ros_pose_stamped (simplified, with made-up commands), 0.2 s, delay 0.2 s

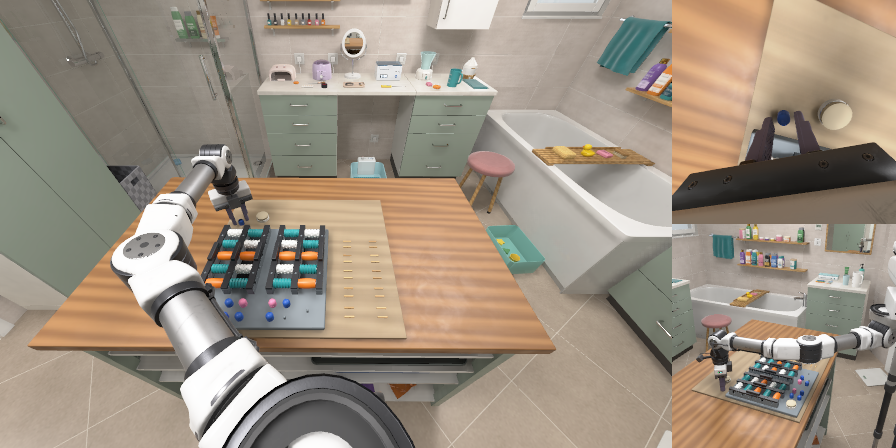R 883 206 34, 0 -1 -100, 38 -93 1, 29. Base. Camera 251 -13 587, 71 -11 -70, -16 -99 0
pose: {position: {x: 0.8827, y: 0.2064, z: 0.0344}, orientation: {x: 0.981, y: 0.192, z: -0.003, w: 0.005}}
gripper: {position: 0.0288}
base: {forward: 0.0000, left: 0.0000, turn_left: 0.000}

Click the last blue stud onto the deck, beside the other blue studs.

pose: {position: {x: 0.8827, y: 0.2064, z: 0.0254}, orientation: {x: 0.981, y: 0.192, z: -0.002, w: 0.005}}
gripper: {position: 0.0000}
